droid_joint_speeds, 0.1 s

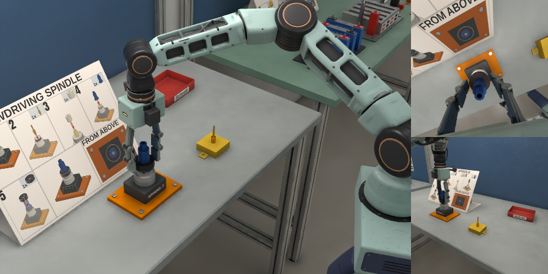R joints 39 63 68 76 -58 77 -117, 622 -42 119, 0 0 -100, -57 -82 0, 62. Torso joints 381. Camera 259 983 977, 16 -79 -59, -97 -22 3

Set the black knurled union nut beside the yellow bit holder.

[-0.08, -0.18, -0.29, 0.02, 0.27, -0.18, 1.56, 0.55, 0.000]
